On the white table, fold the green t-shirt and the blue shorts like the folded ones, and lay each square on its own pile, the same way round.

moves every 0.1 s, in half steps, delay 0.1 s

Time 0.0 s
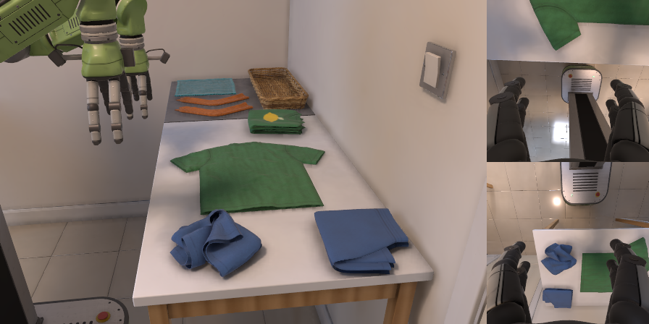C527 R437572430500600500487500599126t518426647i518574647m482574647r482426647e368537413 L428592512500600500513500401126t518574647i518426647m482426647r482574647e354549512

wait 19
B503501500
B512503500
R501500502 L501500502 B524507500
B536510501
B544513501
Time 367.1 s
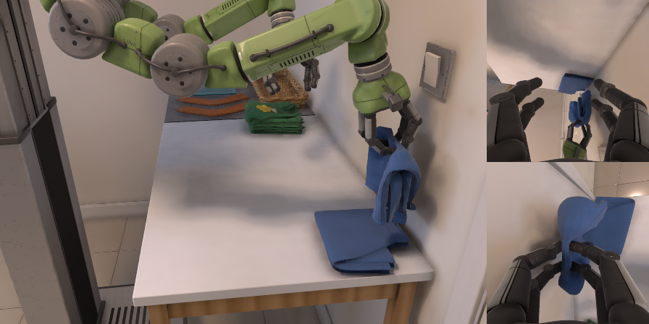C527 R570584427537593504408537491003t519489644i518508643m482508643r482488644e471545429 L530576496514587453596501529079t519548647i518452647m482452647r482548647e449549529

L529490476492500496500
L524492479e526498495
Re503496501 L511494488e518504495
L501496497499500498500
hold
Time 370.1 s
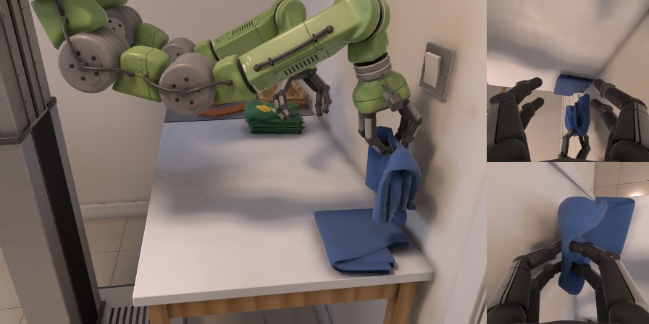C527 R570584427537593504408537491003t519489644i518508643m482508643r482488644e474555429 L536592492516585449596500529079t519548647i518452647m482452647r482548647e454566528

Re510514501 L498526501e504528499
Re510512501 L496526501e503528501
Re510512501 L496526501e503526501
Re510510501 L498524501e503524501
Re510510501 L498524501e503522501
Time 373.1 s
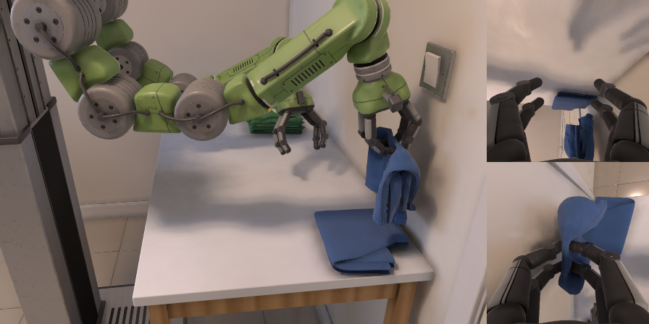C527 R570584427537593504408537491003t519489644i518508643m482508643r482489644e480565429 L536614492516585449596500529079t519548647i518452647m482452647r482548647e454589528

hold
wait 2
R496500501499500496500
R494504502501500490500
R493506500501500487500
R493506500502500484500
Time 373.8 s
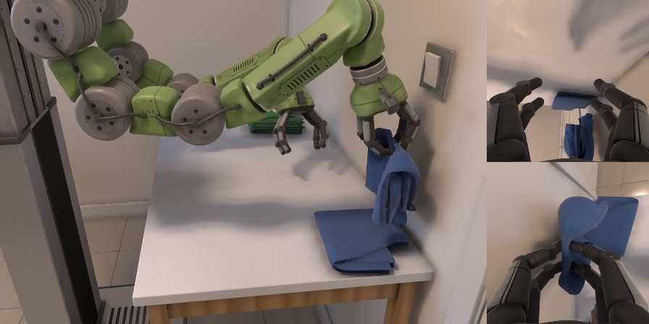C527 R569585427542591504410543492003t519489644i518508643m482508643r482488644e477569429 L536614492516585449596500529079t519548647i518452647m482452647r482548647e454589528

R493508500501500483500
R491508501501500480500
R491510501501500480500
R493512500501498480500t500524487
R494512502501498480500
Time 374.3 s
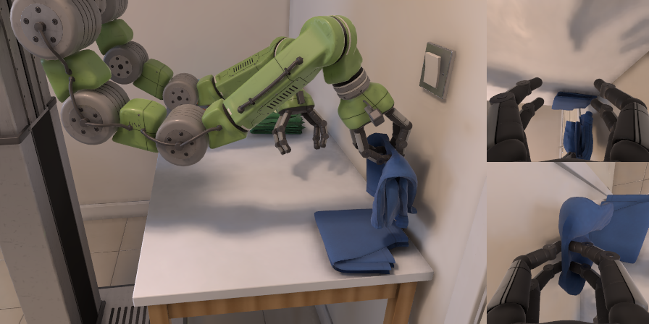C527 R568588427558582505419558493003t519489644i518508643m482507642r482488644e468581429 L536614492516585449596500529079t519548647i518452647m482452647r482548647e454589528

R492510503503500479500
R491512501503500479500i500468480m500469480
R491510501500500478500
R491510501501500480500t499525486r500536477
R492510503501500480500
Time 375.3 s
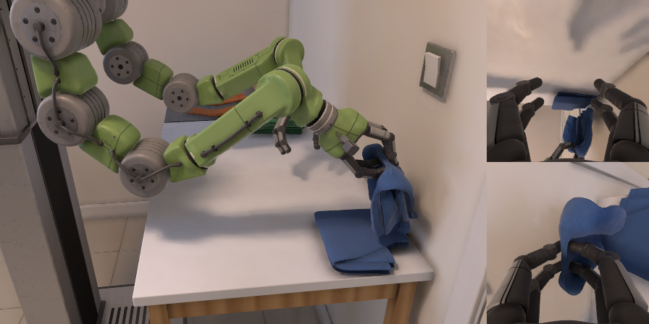C527 R566594427581558507442581495003t519489645i518507643m482507642r482488645e450597429 L536614492516585449596500529079t519548647i518452647m482452647r482548647e454589528

hold
R497498502499500498500
R498498501
hold
hold
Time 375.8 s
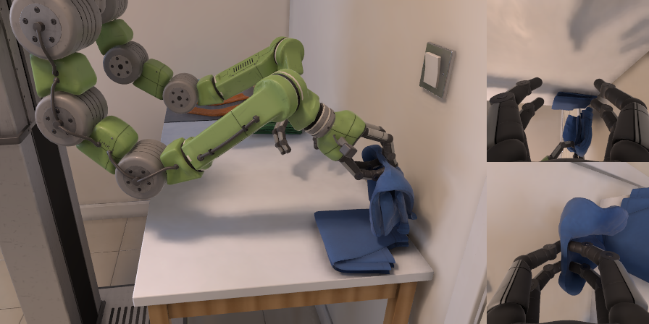C527 R566594427582557507443582495003t519489645i518507643m482507642r482488645e449597429 L536614492516585449596500529079t519548647i518452647m482452647r482548647e454589528

hold
R497496502
hold
R497498502
R497498502
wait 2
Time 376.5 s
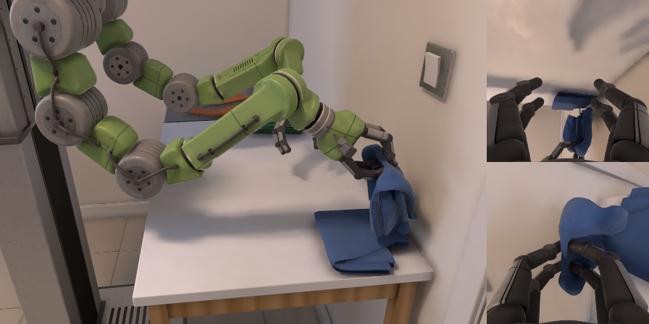C527 R566594427582557507443582495003t519489645i518507643m482507642r482488645e449597430 L536614492516585449596500529079t519548647i518452647m482452647r482548647e454589528

hold
hold
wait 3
R504500502e513508498 Le507510500
R508502502500500500500
R511502502499500503500
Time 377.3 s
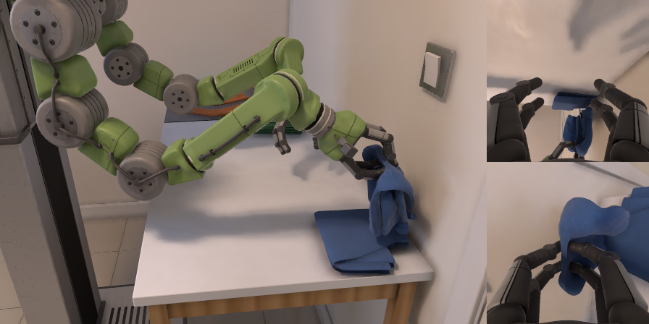C527 R567595427581558507442582495003t519489645i518507643m482507642r482488645e451598429 L536615492516585449596500529079t519548647i518452647m482452647r482548647e455590528

R511502502
R510506501499500503500
R508506502
R508508502499498503500
R506508501499498503500
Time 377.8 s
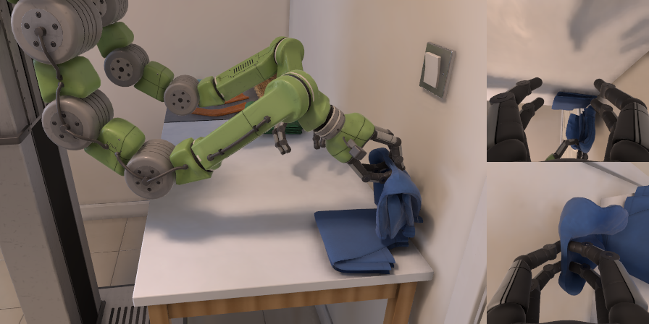C527 R571597427580560507440580495003t519489645i518507643m482507642r482488645e454597429 L536614492516585449596500529079t519548647i518452647m482452647r482548647e455590528

R503510501499500503500
R498514501499500503500
R497514502499500503500
R496514501499500503500
R496516501499500503500
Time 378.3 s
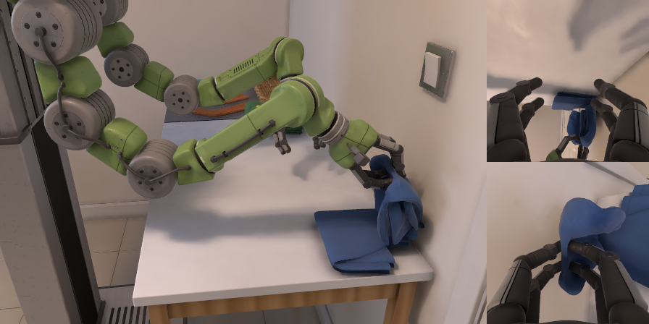C527 R571601427578563507437578494003t519489645i518507643m482507642r482488645e454597429 L536614492516585449596500529079t519548647i518452647m482452647r482548647e455590528

R493518500499500503500
R493518500499500503500
R493518500
R491518501499500503500
R488518501
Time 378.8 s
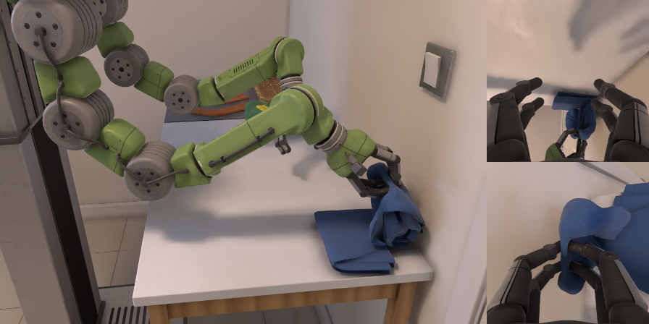C527 R570606427576565507436576494003t519489645i518507643m482507642r482488645e453598429 L536614492516585449596500529079t519548647i518452647m482452647r482548647e455590528

R488516501
R487516499499500503500
R486516500
R486518500
R484516498499500503500
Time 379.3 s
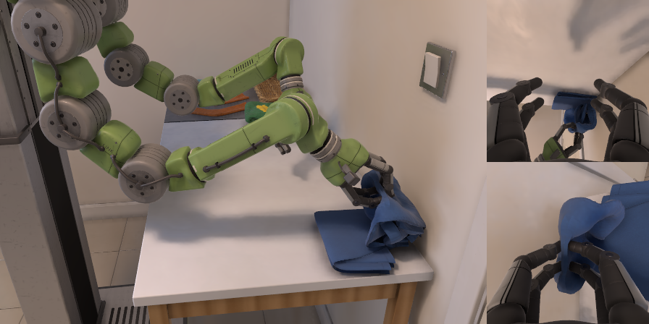C527 R567611427574566507434575494003t519489645i518507643m482507642r482488645e450600430 L536614492516585449596500529079t519548647i518452647m482452647r482548647e455590528

R484514498
R483516499
R483516499499498503500
hold
R496500501500500500500
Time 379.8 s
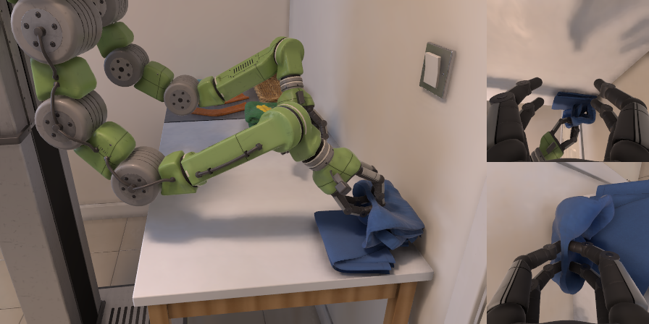C527 R563616426573568507432573494003t519489645i518507643m482507642r482488645e446601430 L536614492516585449596500529079t519548647i518452647m482452647r482548647e455590528

hold
hold
hold
hold
R491504501498500501500
R483512499499500503500
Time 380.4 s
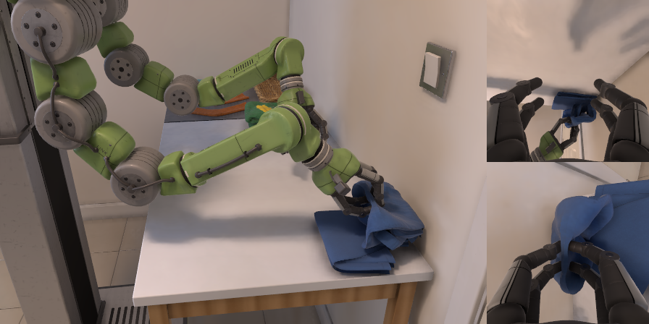C527 R563616426573568507432573494003t519489645i518507643m482507642r482488645e446601430 L536614492516585449596500529079t519548647i518452647m482452647r482548647e455590528

R480514499499500503500
R480512499499500503500
R480514499499500503500
R483512499
R483512499499500503500
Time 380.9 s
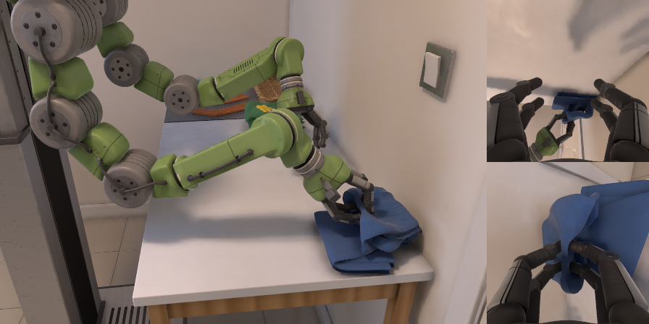C527 R558620426571570506430571494003t519489645i518507643m482507642r482488645e441603430 L536614492516585449596500529079t519548647i518452647m482452647r482548647e455590528

R483512499
R483510499499500503500
R483510499499500503500
R483508499499500503500
R483508499499500503500
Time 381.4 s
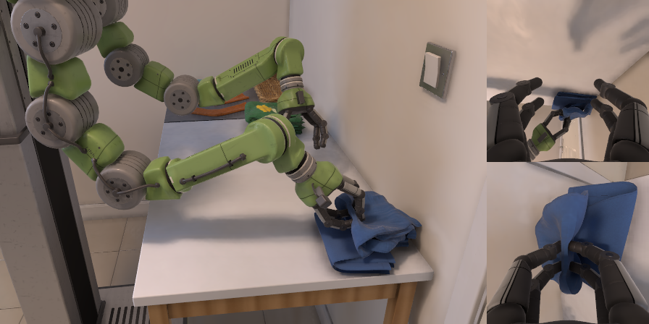C527 R553624426569572506428569494003t519489645i518508643m482507643r482488645e438604431 L536614492516585449596500529079t519548647i518452647m482452647r482548647e455590528

R483508499499498503500
R483508499499498503500
R486508500499500503500
R486506500499500503500
R486506500
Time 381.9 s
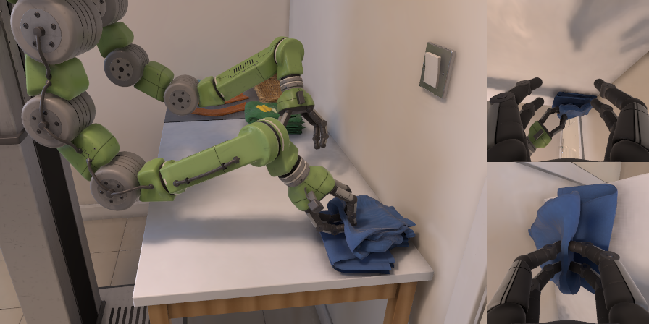C527 R550626425567574506426567493003t519489645i518508643m482507643r482488645e435604431 L536614492516585449596500529079t519548647i518452647m482452647r482548647e455590528

R486506500499500503500
R487506499
R487504499
R488504501499500503500
R488504501
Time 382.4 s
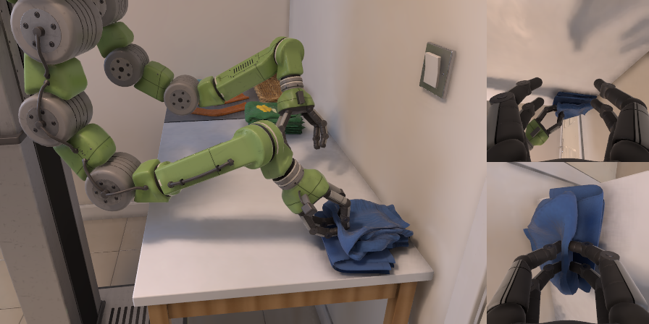C527 R546628425566575506425566493003t519489645i518508643m482507643r482488645e433605431 L536614492516585449596500529079t519548647i518452647m482452647r482548647e455590528

hold
hold
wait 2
R493500504
R488502508
R489500509501500502500
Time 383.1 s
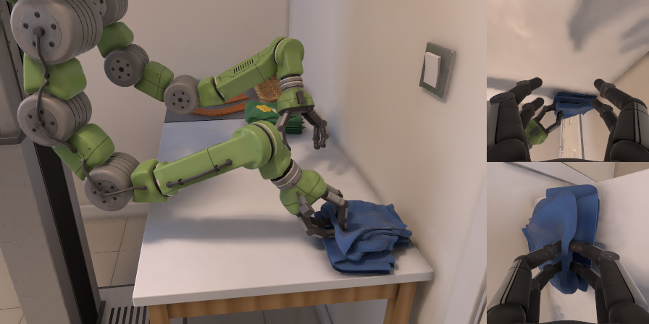C527 R545629425565576506425565493003t519489645i518508643m482507643r482488645e431605431 L536614492516585449596500529079t519548647i518452647m482452647r482548647e455590528

R491500508501498504500
R493500507
R493500504498500504500
R492500503499500506500t500518491i500476487m500477488r500528485
R494502502500500507500t500504498i500494498m500495498r500510496
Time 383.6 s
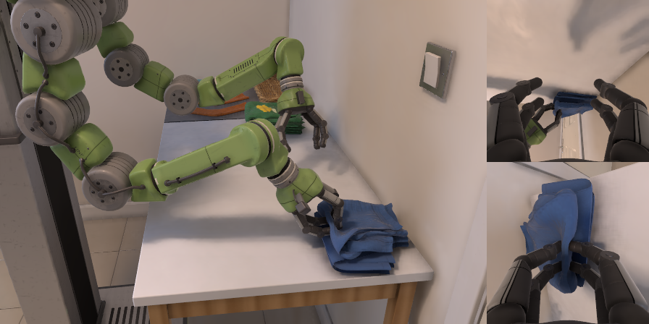C527 R543629427563578505423563493003t519489645i518508643m482507643r482488645e431605431 L536614492516585449596500529079t519548647i518452647m482452647r482548647e455590528

R493502500499500510500t500494501i500509503m500509503r500495501
R493500500499500510500t500493501i500510503m500511503r500494501
R494500502499500510500t500490502i500515503m500514503r500490502
R493500500498500511500t500494501
R490502499498500511500t500494501i500514502m500514502r500490501
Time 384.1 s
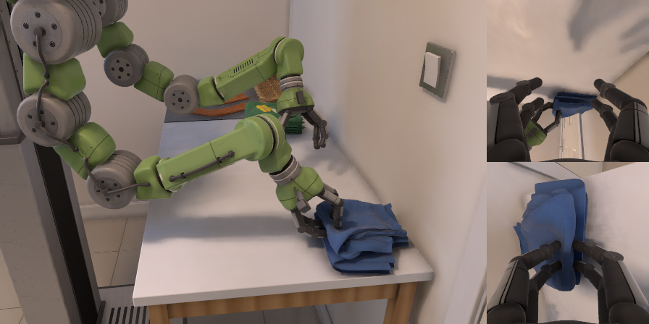C527 R542629427556583505418556493021t519480646i518517646m482517646r482481647e435603431 L536614492516585449596500529079t519548647i518452647m482452647r482548647e455590528

R490504499499500510500t500498500i500511501r500497500
R487502499501500512500t500495500i500512500m500511500r500495499
R484500498499500513500t500498500i500501500m500501500r500499500
R484500498498500511500t500494499i500501499m500501499r500494499
R486500500498500508500t500496500
